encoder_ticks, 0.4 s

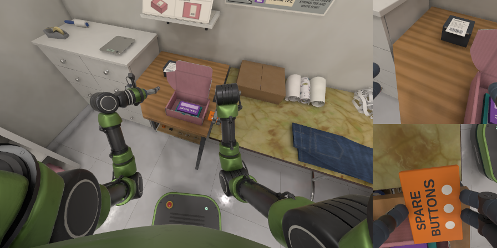R joints -16 19 120 -19 -104 -158, 541 -118 846, -1 3 -100, -96 27 2, 55, tips 0 -38 145, 12 34 146, -12 35 146. L joints 17 9 134 51 -90 80, 598 258 956, 87 6 -50, 6 -100 0, 118, tips 0 68 145, 12 -67 146, -12 -67 147. Torso joints 437. Base. Camera 103 7 1430, 54 5 -84, 9 -100 0
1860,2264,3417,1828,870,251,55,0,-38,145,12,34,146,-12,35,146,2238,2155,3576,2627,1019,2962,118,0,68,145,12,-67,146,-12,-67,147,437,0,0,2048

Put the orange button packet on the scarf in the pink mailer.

1728,2359,3257,1757,897,339,40,0,-29,144,12,27,145,-12,29,145,2238,2155,3576,2627,1019,2962,118,0,68,145,12,-67,146,-12,-67,146,437,0,0,2048
